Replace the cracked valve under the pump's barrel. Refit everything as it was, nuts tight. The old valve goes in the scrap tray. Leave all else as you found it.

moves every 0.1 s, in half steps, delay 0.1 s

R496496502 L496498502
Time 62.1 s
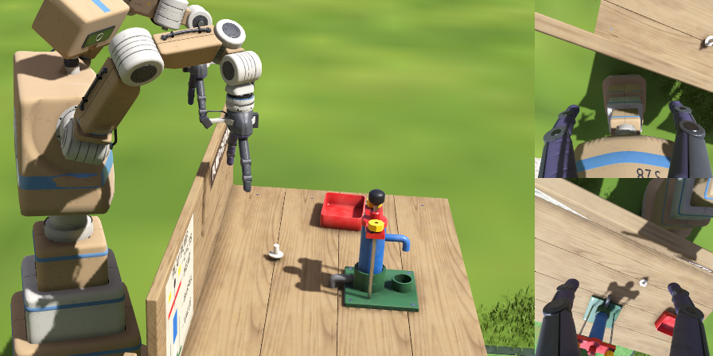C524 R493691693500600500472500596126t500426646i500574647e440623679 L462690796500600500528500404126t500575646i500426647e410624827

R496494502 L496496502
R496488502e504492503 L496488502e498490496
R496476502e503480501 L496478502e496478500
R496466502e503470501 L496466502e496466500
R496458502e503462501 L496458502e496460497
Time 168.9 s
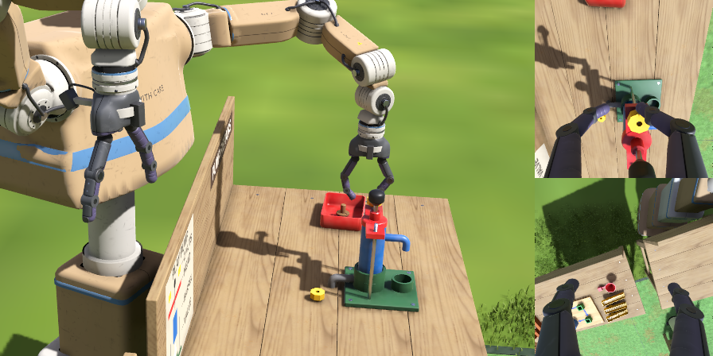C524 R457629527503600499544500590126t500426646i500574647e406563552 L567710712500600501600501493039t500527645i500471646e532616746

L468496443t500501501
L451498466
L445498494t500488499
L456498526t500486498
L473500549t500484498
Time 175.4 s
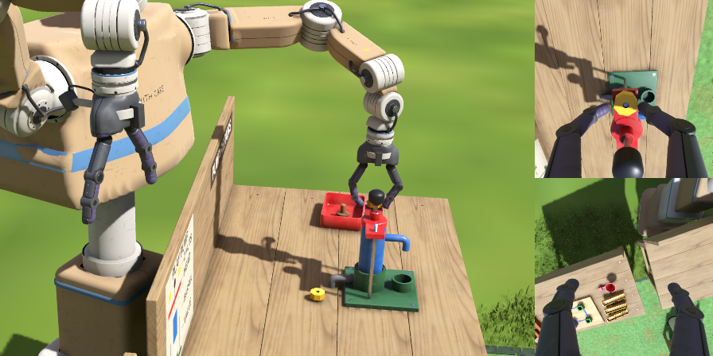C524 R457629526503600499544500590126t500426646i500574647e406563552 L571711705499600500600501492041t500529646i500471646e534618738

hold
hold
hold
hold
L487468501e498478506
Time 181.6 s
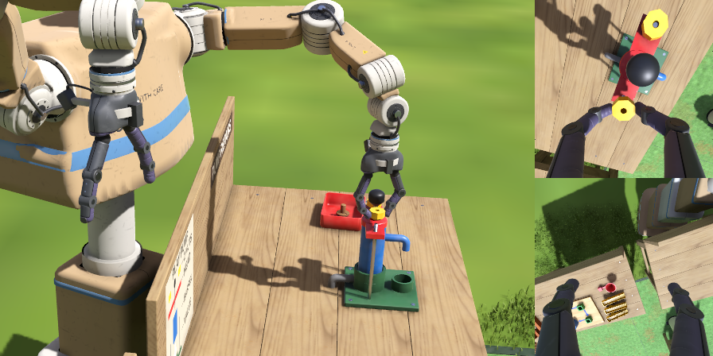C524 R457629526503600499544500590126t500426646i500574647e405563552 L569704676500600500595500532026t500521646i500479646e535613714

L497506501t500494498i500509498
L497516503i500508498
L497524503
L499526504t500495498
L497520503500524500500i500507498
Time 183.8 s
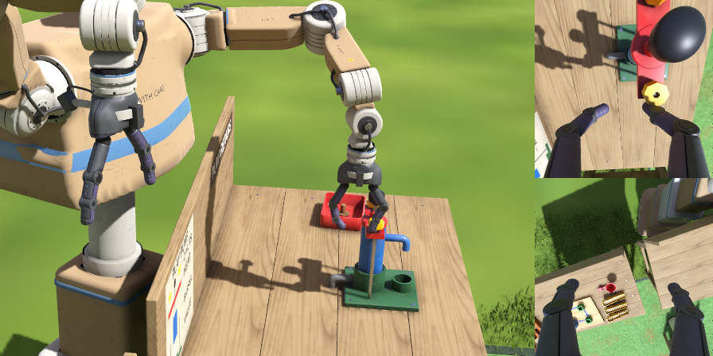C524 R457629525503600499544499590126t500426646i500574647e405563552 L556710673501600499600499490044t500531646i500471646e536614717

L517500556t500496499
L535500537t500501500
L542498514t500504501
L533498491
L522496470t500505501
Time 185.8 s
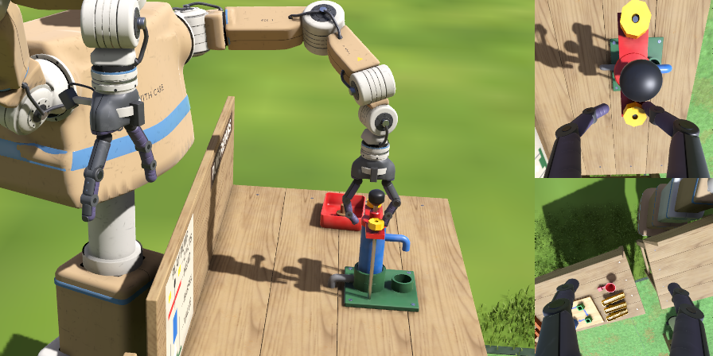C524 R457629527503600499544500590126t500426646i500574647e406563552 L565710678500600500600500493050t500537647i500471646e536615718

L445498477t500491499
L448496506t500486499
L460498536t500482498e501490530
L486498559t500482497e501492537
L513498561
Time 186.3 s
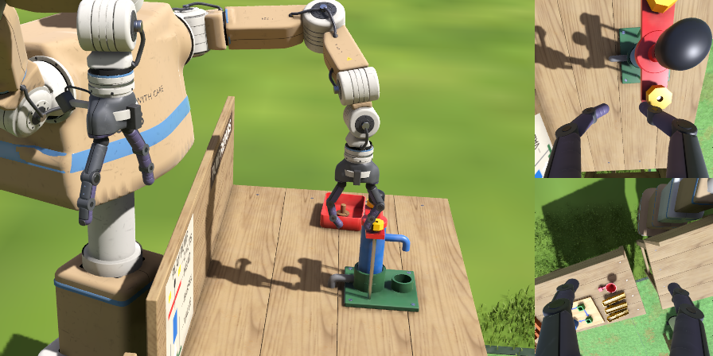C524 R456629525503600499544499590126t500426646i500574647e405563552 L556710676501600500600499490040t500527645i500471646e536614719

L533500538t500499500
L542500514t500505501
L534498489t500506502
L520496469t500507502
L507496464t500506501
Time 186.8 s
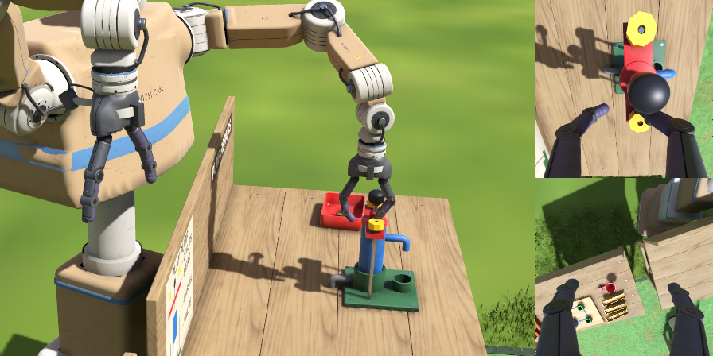C524 R457629526503600499544500590126t500426646i500574647e406563552 L564710682500600500600500492039t500526645i500471646e536614722

Lt500503501
L492498486
Lt500496500
Lt500494499
Lt500493499
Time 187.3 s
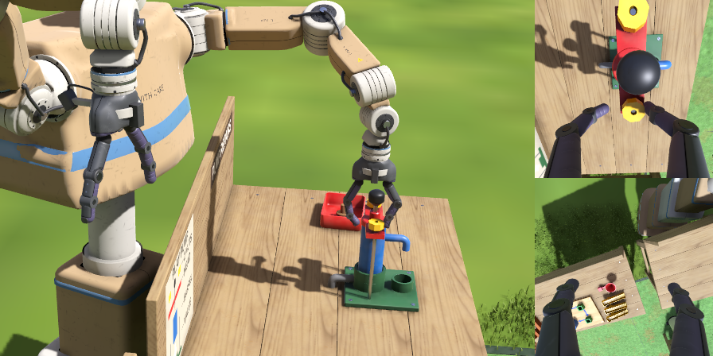C524 R457629526503600499544500590126t500426646i500574647e405563552 L565710678500600500600500492048t500535647i500471646e536614717

L489498496t500492498
L476500480t500491498
L460502470t500490498
L447502477t500487498
L444500500t500483498
L456500532t500481497
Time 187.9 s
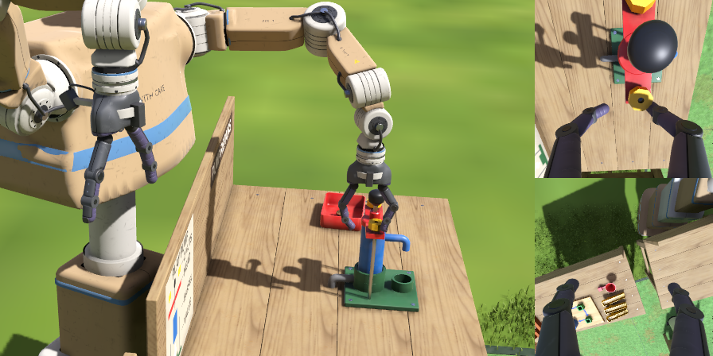C524 R457629526503600499544500590126t500426646i500574647e405563552 L561710672501600499600499491053t500540647i500471646e536614716

L480500552t500487497
L508500552t500497499
L528500539t500506501
L538498519t500509502
L535498498
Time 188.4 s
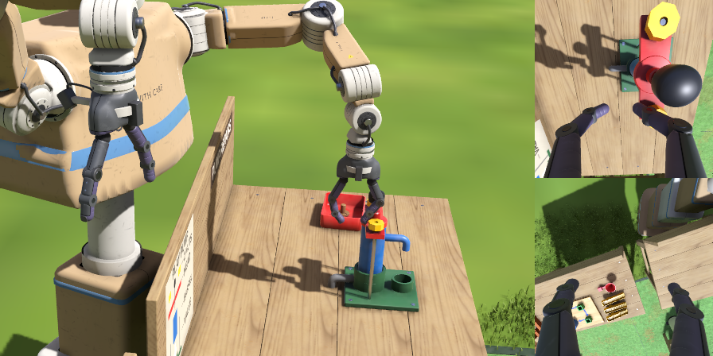C524 R457629527503600499544500590126t500426646i500574647e406563552 L559710682500600499600500492035t500522644i500471646e536614724

L524496477t500506501
L509496460t500506501
L488496448t500505501
L466496448t500499501
L449496470t500493500
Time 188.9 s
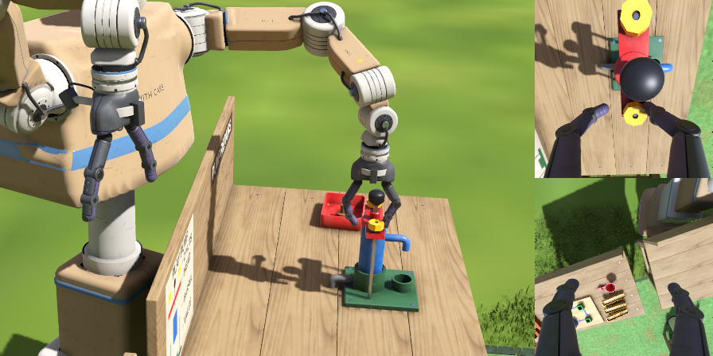C524 R457629527503600499544500590126t500426646i500574647e406563552 L565711678501600500600499493051t500538647i500471646e536615717

L445498498t500487499
L457498529t500484498
L477500553t500482498e501492532
L507500560t500489498e501494532
L528500545t500497499
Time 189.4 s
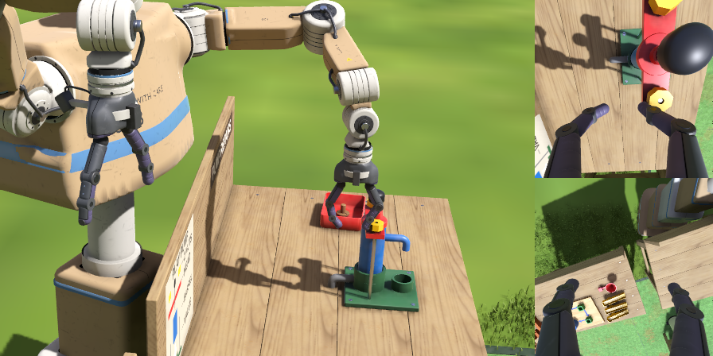C524 R456629526503600499544499590126t500426646i500574647e405563552 L556710676501600500600499491039t500526645i500471646e536614721

L539498521t500503500
L537498499t500506501
L526496478t500506501
L509496460t500507502
L487498450t500506501
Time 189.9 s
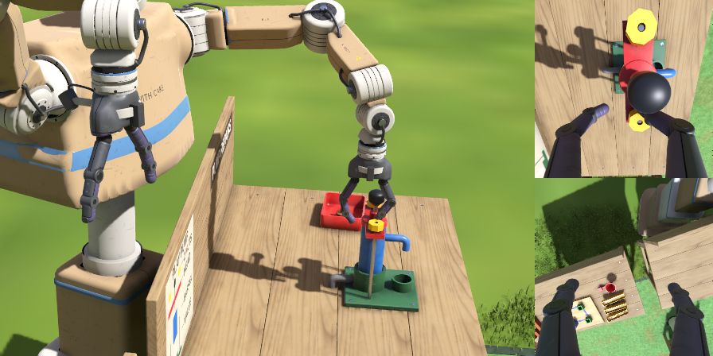C524 R457629526503600499544500590126t500426646i500574647e406563552 L564711681500600500600500492039t500526645i500471646e536615721

L464500450
L448500469t500493499
L448498491t500487499
L467498498t500484499
L496498494t500484498
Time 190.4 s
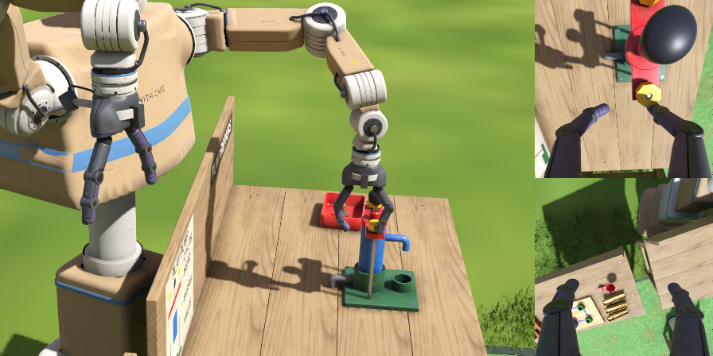C524 R457629526503600499544500590126t500426646i500574647e405563552 L559711672501600499600499491052t500540647i500471646e536615716

L533498491
L556500500t500501500
L553500523t500504501
L533498538t500505501
L484496520
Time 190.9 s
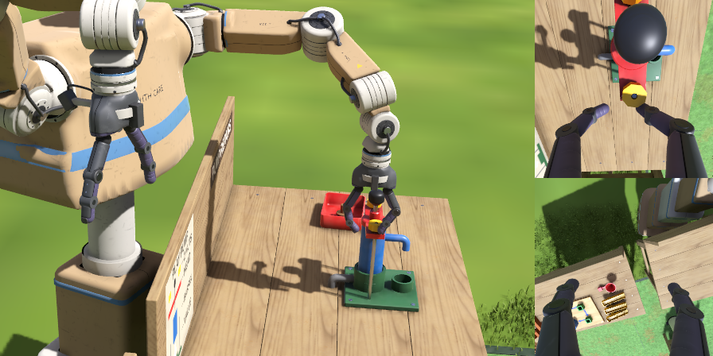C524 R457629526503600499544500590126t500426646i500574647e406563552 L566711672500600500600500492040t500527646i500471646e535617711

L446496494
L436496488
L445498494t500491499
L467500496t500485498
L494500493t500482497
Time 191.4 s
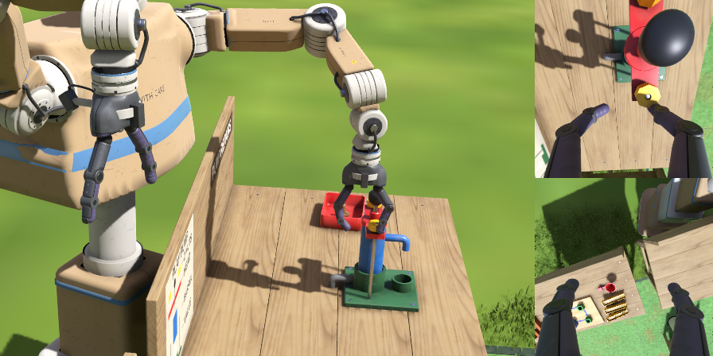C524 R457629526503600499544500590126t500426646i500574647e405563552 L559711672501600499600499491054t500542647i500471646e536615717

L531498492t500486497
L553498501t500499500
L555500525t500504501
L540498541t500506502
L521496536t500505501
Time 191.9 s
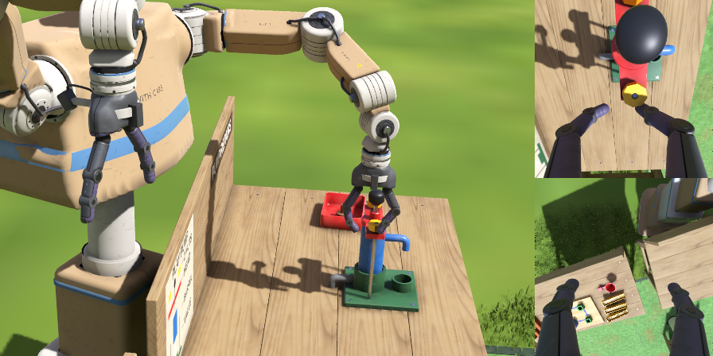C524 R457629526503600499544500590126t500426646i500574647e406563552 L566711672500600500600500492039t500526645i500471646e535617711

Lt500502500
hold
hold
hold
hold
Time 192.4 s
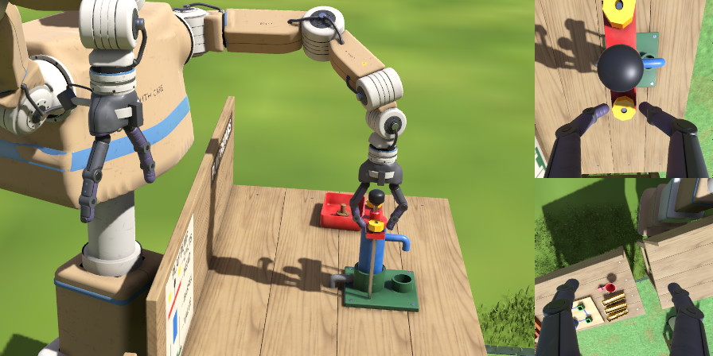C524 R457629526503600499544500590126t500426646i500574647e406563552 L569711676500600500600500492043t500530646i500471646e535617714

L497500503
hold
hold
hold
L497498501500502500500t500499500i500502500
L497500501500500500500t500493499i500510498
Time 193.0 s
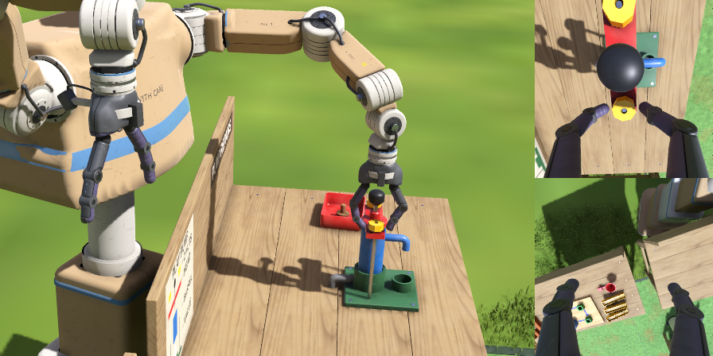C524 R457629526503600499544500590126t500426646i500574647e406563552 L569711676500600500600500492043t500530646i500471646e535617714

L497500503500478500500t500497499i500505499
L497498503500458500500t500491498i500513497
L497498503500466500500t500497501i500502501
Li500498501
Lt500499500i500503500
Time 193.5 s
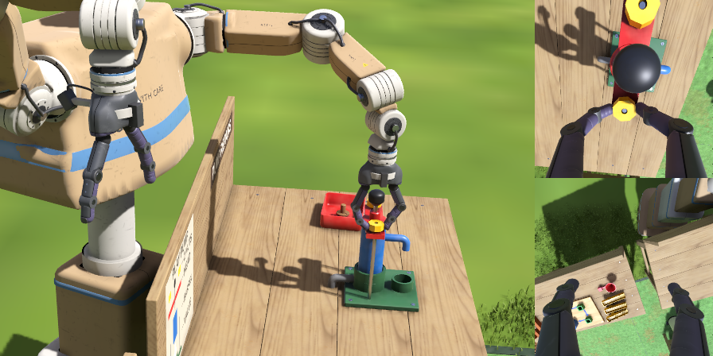C524 R457629526503600499544500590126t500426646i500574647e406563552 L569711676500600500599500511028t500523645i500479646e536618714

L497498501500504500500t500491497i500515495e498492489
L497498501500528500500t500484494i500525490e500492489
L497496503500556500500t500483493i500526489
L497496503500572500500t500482493i500527489
L497496501500576500500
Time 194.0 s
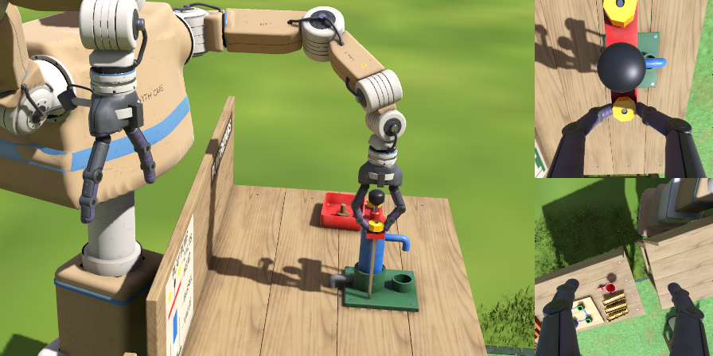C524 R457629526503600499544500590126t500426646i500574647e406563552 L569711676500600500599500486025t500522645i500481645e535617713

L497496501500576500500i500526489e499500491
L497496501500572500500
L497496501500556500500e500504494
L497496501498540499500
L497498501500484500500e500504494
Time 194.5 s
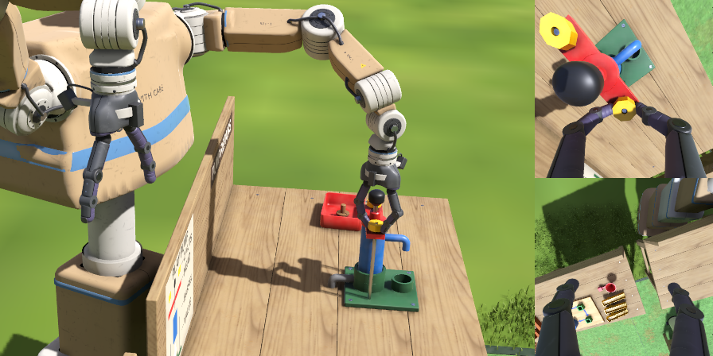C524 R457629526503600499544500590126t500426646i500574647e405563552 L569711676500600500575500434025t500522645i500480646e535616712

hold
hold
hold
hold
hold
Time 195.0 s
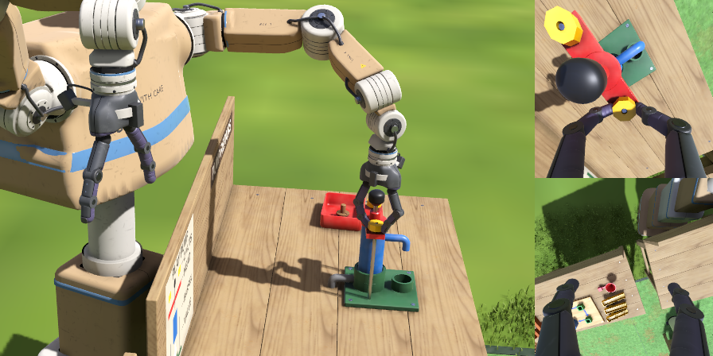C524 R457629526503600499544500590126t500426646i500574647e406563552 L569712676500600501581501441025t500521645i500480646e535616712

Lt500489496i500517494
Lt500498499i500503499
Lt500502500i500498500
L497492501t500504500i500496500e503508499
L497466503t500506500i500493500
L498440506t500506500i500493500
L498420510t500503501
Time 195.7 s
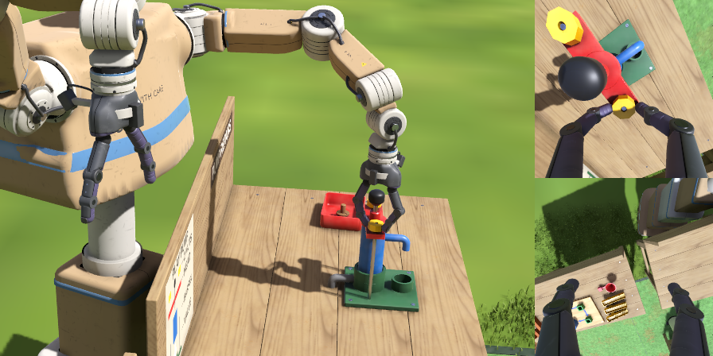C524 R457629526503600499544500590126t500426646i500574647e406563552 L569709676500600500581500441033t500526645i500476646e535615713

L497418518500498500500t500501501
L500438545500488500500
L506458575500476500500e497472559
L506480596499468502500
L505494605499468502500t500501500
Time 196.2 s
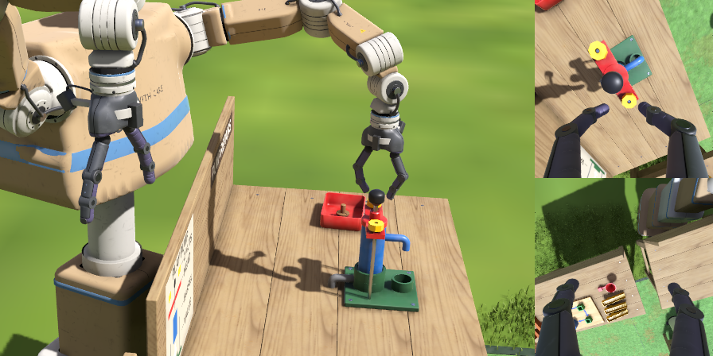C524 R457629526503600499544499590126t500426646i500574647e406563552 L569693684501600500586500448042t500529646i500471646e534605723

L505510598500472500500
L505522583500476500500
L502540552500484500500
L499550519
L499536504
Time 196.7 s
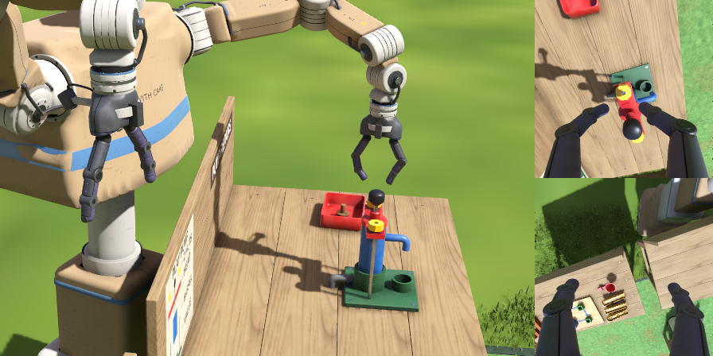C524 R457629527503600499544500590126t500426646i500574647e406563552 L571697706500600499595500469043t500530646i500471646e533608740

hold
L496498500
hold
L497500501
L498510499t500494499i500507499
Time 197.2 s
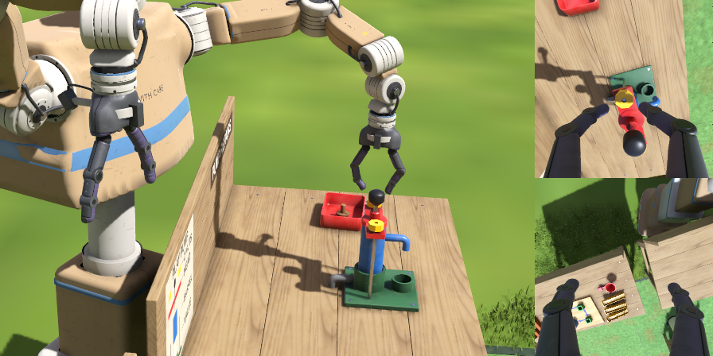C524 R457629526503600499544500590126t500426646i500574647e406563552 L571702706500600499595500469043t500530646i500471646e533610740

L498524499500502500500t500497500i500503500
L497530501500498500500t500494499i500508499
L497530501500494500500t500500501i500499500
L496526500501494498500t500501500i500499501
L496520500t500496500i500503501
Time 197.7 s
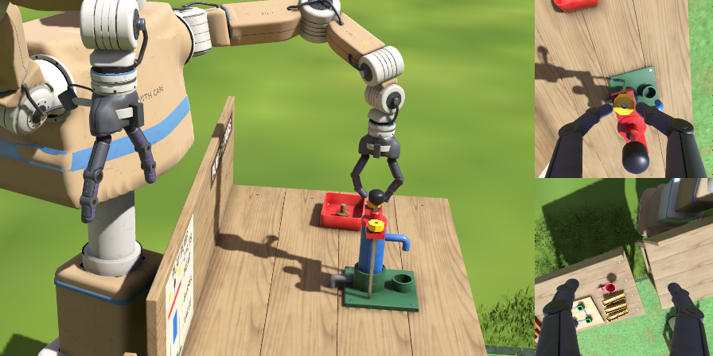C524 R457629526503600499544500590126t500426646i500574647e406563552 L571708706500600500596500471032t500525646i500476646e534614739

L497510501t500495500i500503501
Li500504500
Lt500499499i500503499
L496498500500502500500t500493497i500513495
L496498500500518500500t500485494i500523491
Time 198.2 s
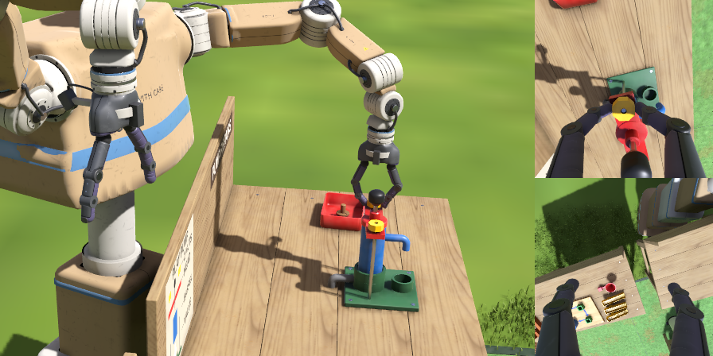C524 R457629526503600499544500590126t500426646i500574647e406563552 L571711706500600500596500472028t500522646i500478646e534616738

L497498501500536500500t500482493i500526489
L497496501500546500500
L497496501500548500500t500481493i500526489e501504496
L497496501500548500500
L497496501500544500500
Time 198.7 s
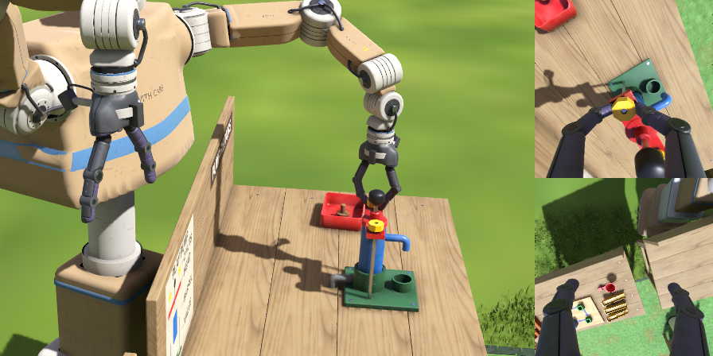C524 R457629526503600499544500590126t500426646i500574647e406563552 L571711706500600500582500442025t500521645i500480645e534615738

L497496501500536500500
L497496501500524500500
L497496501500518500500
L497496501500516500500
L497496501500516500500e501512496
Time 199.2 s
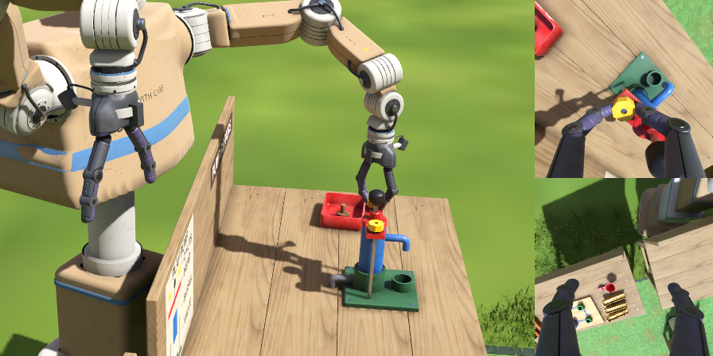C524 R457629526503600499544500590126t500426646i500574647e406563552 L571711706500600500565500424025t500521645i500480646e534615738

L496496500500516500500
L497496501500498500500e501498492
hold
hold
hold
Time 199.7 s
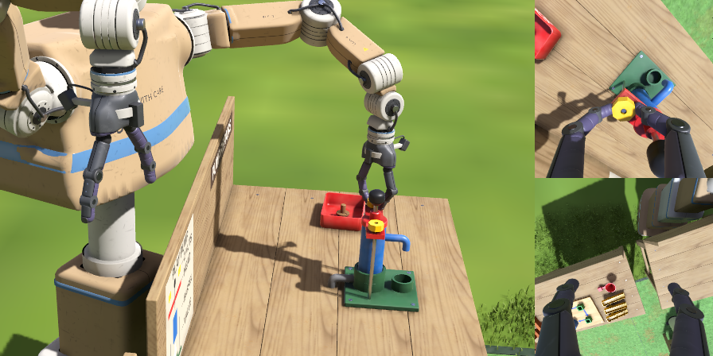C524 R457629526503600499544500590126t500426646i500574647e406564553 L571711706500600500562500422025t500521645i500480646e534615738

hold
L497496501500502500500t500485495i500522492
Lt500494498i500509497
Lt500501500i500499500
L497492501t500503500i500497500
L497466501t500505500i500495500
L497436501t500507500i500494500
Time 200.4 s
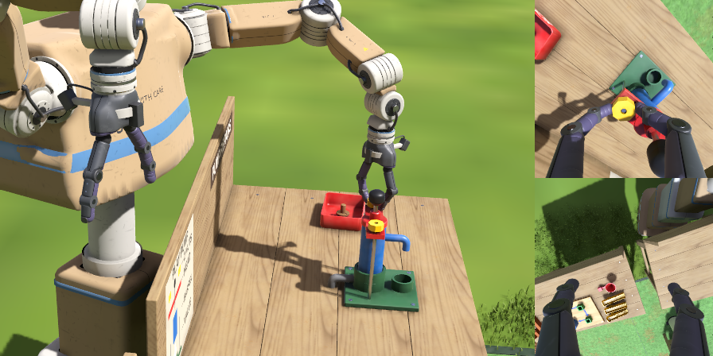C524 R457629526503600499544500590126t500426646i500574647e406564553 L571711706500600500562500421029t500523646i500477646e534615738

L495416502
L490410503t500506500i500494500
L478410507t500515500i500484500
L463412512
L445416520e472446541
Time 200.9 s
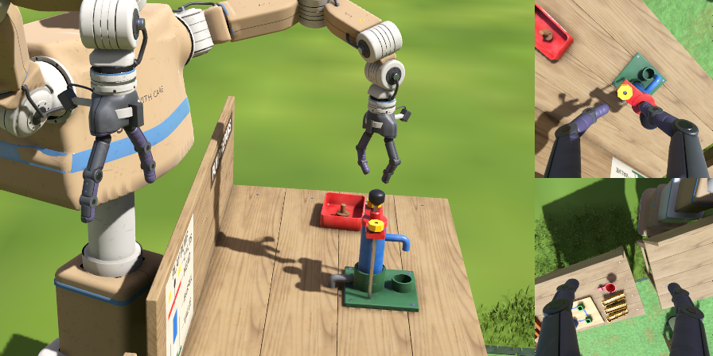C524 R457629526503600499544500590126t500426646i500574647e406564553 L570692707500600500562499421048t500533646i500468646e532604742

L431424525i500495500e463442546
L418428529e457444550
L416434530e454452549
L423440528e456460543
L438452523e461466530
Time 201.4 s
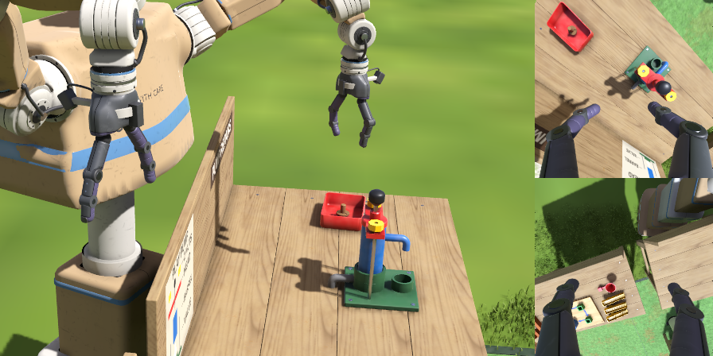C524 R457629527503600499544500590126t500426646i500574647e406563552 L553672713501600500562499421070t500543646i500457646e521591756

L461470513e475476514
L483488506
hold
hold
hold
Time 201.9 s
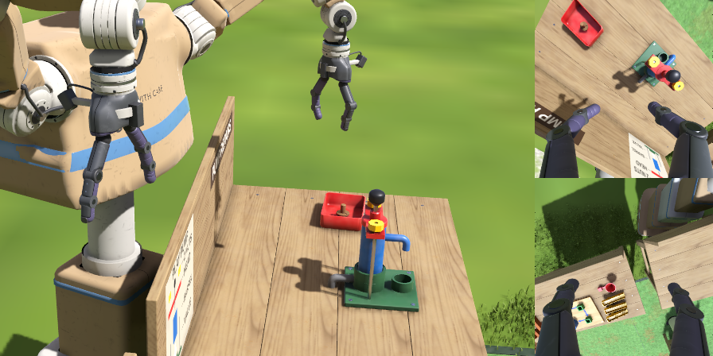C524 R457629526503600499544500590126t500426646i500574647e406564552 L544666716500600500562500421070t500543646i500457646e515586760

hold
hold
hold
hold
hold
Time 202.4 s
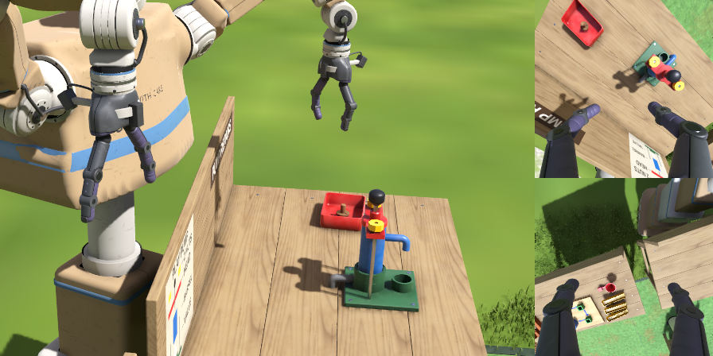C524 R457629527503600499544500590126t500426646i500574647e406564552 L544666716500600500562500421070t500543646i500457646e515586760

hold
hold
hold
hold
hold
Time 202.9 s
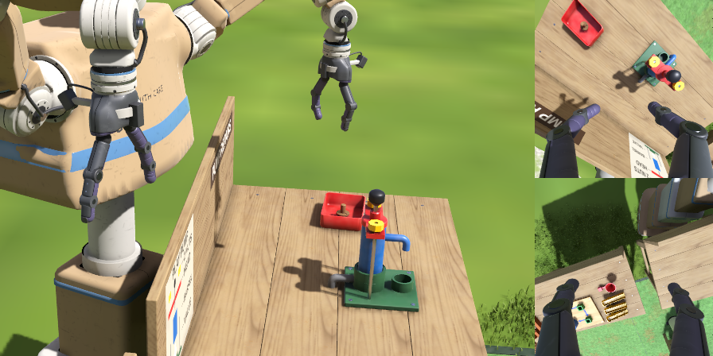C524 R457629526503600499544500590126t500426646i500574647e406564552 L544666716500600500562500421070t500543646i500457646e515586760

done
